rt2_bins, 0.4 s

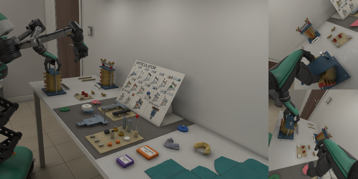R 605 -180 262, -1 1 -100, 20 98 1, 26, tips 17 18 107, 16 76 107, 6 44 74, -10 40 66, -22 39 59. L 426 58 156, -1 4 -100, -92 -40 -1, 51, tips 15 -13 124, 24 -78 125, 6 -79 125, -10 -43 56, -22 -41 51. Base. Camera 650 -1449 513, 22 93 -31, 98 -21 6

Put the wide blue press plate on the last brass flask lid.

0 128 128 128 128 128 128 184 128 128 128 128 128 128 128 128 128 128 128 128 128 128 128 127 128 132 129 128 128 106 128 140 129 128 120 128 128 121 129 128 128 128 128 128 128 128 128 128
